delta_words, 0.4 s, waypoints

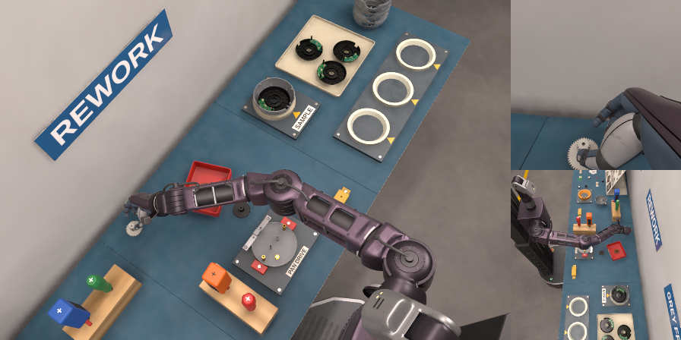R -383 1131 385, -46 79 -40, -65 0 76, 20, tips 12 17 104, 13 62 105, 5 36 62, -8 34 56, -18 33 50. Base. Camera 1177, -4 91 42, 100 4 0

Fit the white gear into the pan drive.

R left 4 down 19 near 6 open 1t500500500i500500499m500500500r500500500l500500500 B500500500
